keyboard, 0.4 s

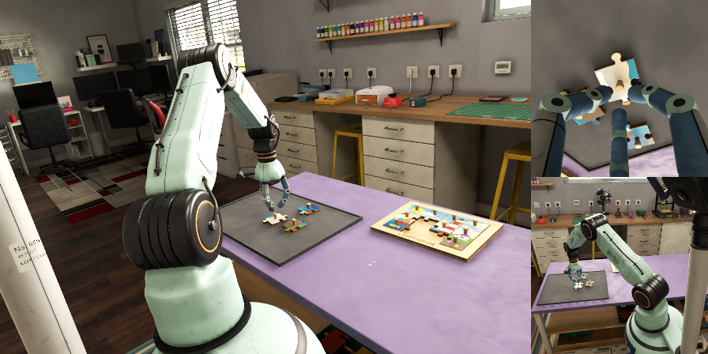R -37 495 1110, 1 100 -3, 40 2 92, 22, tips 0 -19 147, 16 10 146, -16 9 146. Base. Camera 1379, -4 34 94, 99 13 0

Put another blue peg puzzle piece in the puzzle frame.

> f13 x1
